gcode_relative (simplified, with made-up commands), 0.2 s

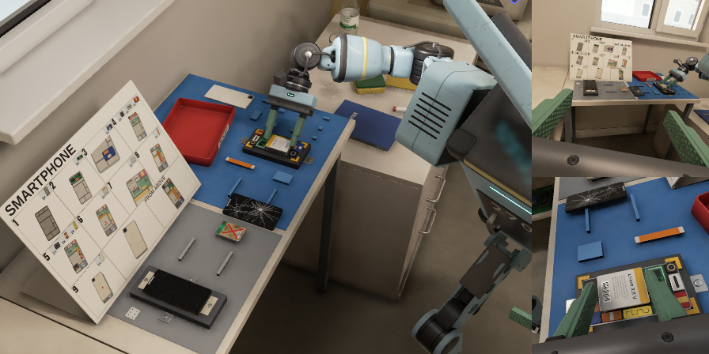R 207 -614 46, 65 30 -70, 42 -91 0, 58. L 411 107 252, 17 -98 -7, -98 -16 -9, 110. Base. Camera 986 257 1081, -45 -54 -71, -76 65 -1

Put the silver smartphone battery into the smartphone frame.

T1 G91 G1 X0.0 Y0.0 Z-3.6 A0.4 B0.4 C-0.5 S56.6
